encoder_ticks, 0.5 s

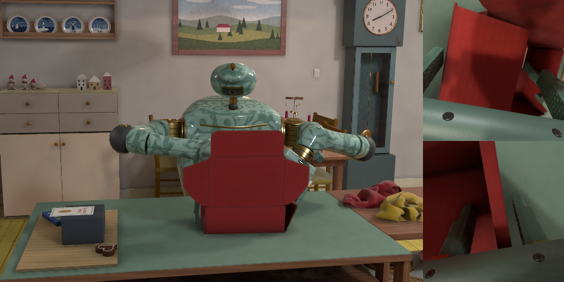R joints 114 37 -97 109 100 -102 107, 589 -156 25, 41 -13 -90, -5 -99 12, 44. L joints 102 37 -74 100 108 -74 86, 607 66 107, 33 -58 -74, -6 -80 60, 110. Torso joints 168. Base. Camera 2117 -384 545, -97 16 -18, 16 99 1
3340,2466,940,3283,3191,890,3261,44,3214,2471,1212,3190,3273,1207,3030,110,168,0,0,2048

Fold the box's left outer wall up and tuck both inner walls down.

3331,2465,934,3287,3167,894,3269,44,3186,2486,1225,3228,3204,1268,3056,110,167,0,0,2048
